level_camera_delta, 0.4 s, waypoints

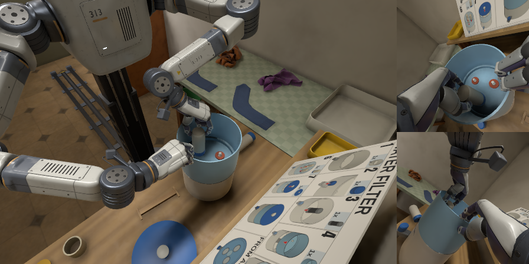R -49 514 350, 42 82 39, 60 -57 56, 0, tips 15 38 124, 24 53 125, 6 53 125, -10 43 56, -22 42 51. L -10 525 455, 0 100 0, -100 0 -2, 25, tips 15 -18 124, 15 -73 125, 7 -44 71, -10 -40 63, -21 -39 57. Base. Camera 781, -2 75 66, 100 2 0

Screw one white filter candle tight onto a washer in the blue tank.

R500500500500500499499t502518493i497491496m499491495r500499500l501500500 L501500499500581500485t501483497i502517496m500500496r500500496l500499497 B500500500
